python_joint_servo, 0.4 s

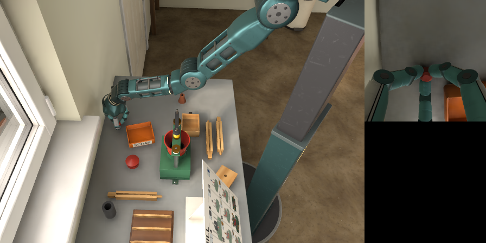R joints -35 32 43 -20 -38 -150, 520 279 18, 0 -1 -100, -96 -29 0, 11, tips 0 -12 152, 13 7 151, -13 8 152. Torso joints 747. Base. Camera -189 758 1042, 38 -50 -78, -78 -63 3
arm.servo_j([-0.613, 0.554, 0.759, -0.343, -0.668, -2.626])
arm.gripper.move(0.011)
arm.move_thumb(0.000, -0.012, 0.152)
arm.move_index(0.013, 0.007, 0.151)
arm.move_middle(-0.013, 0.008, 0.152)
torso.move(0.747)
base.move(0.000, 0.000, 0.000)

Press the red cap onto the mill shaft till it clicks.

arm.servo_j([-0.612, 0.547, 0.780, -0.336, -0.682, -2.635])
arm.gripper.move(0.009)
arm.move_thumb(0.000, 0.009, 0.139)
arm.move_index(-0.012, -0.007, 0.134)
arm.move_middle(0.014, -0.008, 0.133)
torso.move(0.786)
base.move(0.000, 0.000, -0.001)
